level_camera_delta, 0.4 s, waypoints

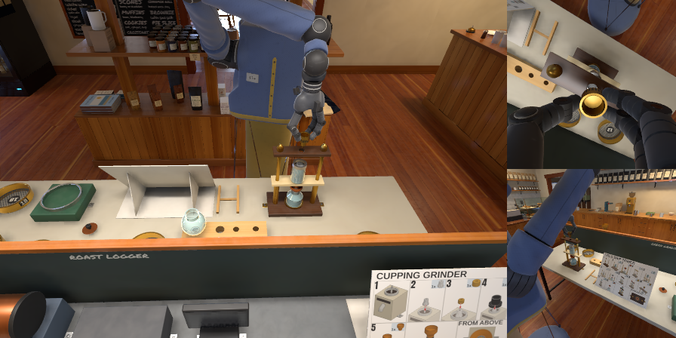R 194 573 861, 0 100 0, 89 0 45, 29, tips 0 -26 176, 15 25 178, -15 26 178. Base. Camera 1763, 1 65 76, 100 -1 0

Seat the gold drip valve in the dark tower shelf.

R500502502500500499486t500519493i500486496m500486496 B500500500
